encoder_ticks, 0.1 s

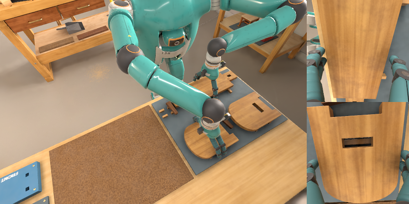R joints 115 34 -95 56 -67 70 -148, 624 -33 810, -3 17 -99, 99 17 0, 126, tips 0 -87 137, 12 87 138, -12 88 137. L joints 110 54 -86 123 -93 77 104, 389 79 819, 1 0 -100, 98 18 1, 126, tips 0 75 145, 12 -74 147, -12 -74 147. Torso joints 398. Base. Camera 825 -279 1445, -57 11 -81, 29 95 -8
3352,2429,963,2685,1289,2839,366,126,0,-87,137,12,87,138,-12,88,137,3296,2664,1066,3453,986,2928,3231,126,0,75,145,12,-74,147,-12,-74,147,398,0,0,2048

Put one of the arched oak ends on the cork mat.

3352,2430,963,2686,1289,2839,367,126,0,-93,134,12,92,135,-12,92,135,3291,2662,1063,3452,979,2925,3229,126,0,75,145,12,-74,147,-12,-74,147,398,0,0,2048
